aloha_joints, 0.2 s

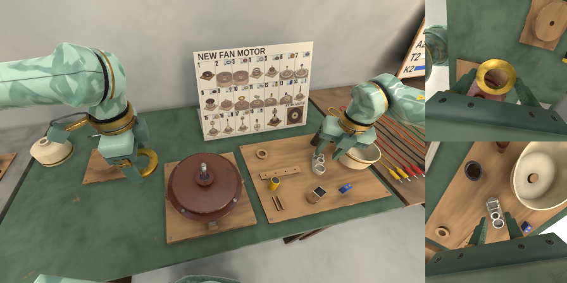R joints 94 55 -95 98 -124 97 31, 509 -311 64, 1 0 -100, -30 -95 0, 39. L joints 100 54 -85 133 132 -115 45, 367 201 158, -1 1 -100, 95 30 0, 83. Torso joints 289. Base. Head 6 50. Camera 163 8 495, 64 6 -77, 10 -100 0
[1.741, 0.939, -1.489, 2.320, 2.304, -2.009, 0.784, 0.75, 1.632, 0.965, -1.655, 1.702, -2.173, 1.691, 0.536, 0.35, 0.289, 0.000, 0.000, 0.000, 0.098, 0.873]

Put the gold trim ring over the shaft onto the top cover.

[1.794, 0.750, -1.509, 2.254, 2.329, -1.984, 0.895, 0.70, 1.632, 0.966, -1.655, 1.702, -2.172, 1.690, 0.535, 0.35, 0.289, 0.000, 0.000, 0.000, 0.100, 0.874]
